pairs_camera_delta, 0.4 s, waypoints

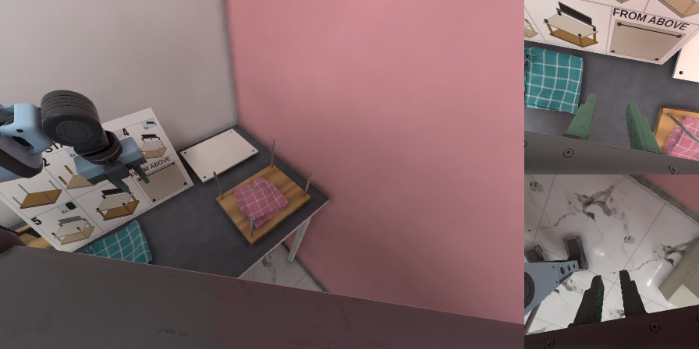R 312 666 599, 1 64 76, 99 11 -10, 22. L -330 21 487, -7 55 83, 81 -46 37, 39. Base. Head 8 50. Camera 1389, 0 -64 -77

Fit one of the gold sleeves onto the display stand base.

R: position x=+0 y=+0 z=+0 | L: position x=-109 y=+23 z=-20 rotation rx=+2.0 ry=-0.8 rz=+1.7 grip=-2 | base forward=+0 left=+0 turn_left=+0.0 | head pan=+0.0 tilt=-0.1
